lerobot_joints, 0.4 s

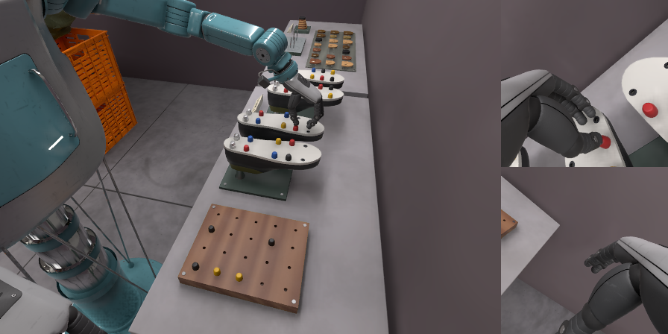R joints 29 34 -29 137 24 -107 46, 406 -197 240, 0 0 -100, 100 0 0, 96, tips 15 -12 123, 21 106 124, 4 106 125. L joints 38 61 -42 83 51 -51 28, 530 461 133, -1 -1 -100, -99 -15 1, 21, tips 15 -30 124, 24 -65 125, 6 -65 125. Torso joints 400. Base. Camera 627 -218 586, -26 68 -68, 94 34 -1
{"right_j1.pos": 29.3, "right_j2.pos": 34.3, "right_j3.pos": -28.7, "right_j4.pos": 137.0, "right_j5.pos": 24.1, "right_j6.pos": -107.0, "right_j7.pos": 45.6, "right_grip.pos": 100, "right_thumb_x.pos": 15.0, "right_thumb_y.pos": -12.0, "right_thumb_z.pos": 123.1, "right_index_x.pos": 21.2, "right_index_y.pos": 105.6, "right_index_z.pos": 124.3, "right_middle_x.pos": 4.0, "right_middle_y.pos": 106.3, "right_middle_z.pos": 125.3, "left_j1.pos": 38.3, "left_j2.pos": 61.2, "left_j3.pos": -41.7, "left_j4.pos": 83.2, "left_j5.pos": 51.3, "left_j6.pos": -50.6, "left_j7.pos": 27.6, "left_grip.pos": 22, "left_thumb_x.pos": 14.7, "left_thumb_y.pos": -29.6, "left_thumb_z.pos": 124.0, "left_index_x.pos": 23.8, "left_index_y.pos": -65.3, "left_index_z.pos": 125.1, "left_middle_x.pos": 6.3, "left_middle_y.pos": -65.4, "left_middle_z.pos": 125.1, "t1.pos": 400.0, "forward.pos": 0.0, "left.pos": 0.0, "turn_left.pos": 0.0}

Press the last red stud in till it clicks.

{"right_j1.pos": 29.3, "right_j2.pos": 34.2, "right_j3.pos": -28.8, "right_j4.pos": 136.8, "right_j5.pos": 24.0, "right_j6.pos": -106.9, "right_j7.pos": 45.5, "right_grip.pos": 100, "right_thumb_x.pos": 15.0, "right_thumb_y.pos": -12.0, "right_thumb_z.pos": 123.1, "right_index_x.pos": 21.2, "right_index_y.pos": 105.6, "right_index_z.pos": 124.3, "right_middle_x.pos": 4.0, "right_middle_y.pos": 106.3, "right_middle_z.pos": 125.3, "left_j1.pos": 41.1, "left_j2.pos": 60.4, "left_j3.pos": -43.8, "left_j4.pos": 92.3, "left_j5.pos": 46.6, "left_j6.pos": -56.9, "left_j7.pos": 34.8, "left_grip.pos": 23, "left_thumb_x.pos": 14.8, "left_thumb_y.pos": -28.4, "left_thumb_z.pos": 124.4, "left_index_x.pos": 23.8, "left_index_y.pos": -64.7, "left_index_z.pos": 125.1, "left_middle_x.pos": 6.2, "left_middle_y.pos": -65.4, "left_middle_z.pos": 125.1, "t1.pos": 400.8, "forward.pos": 0.0, "left.pos": 0.0, "turn_left.pos": 0.0}
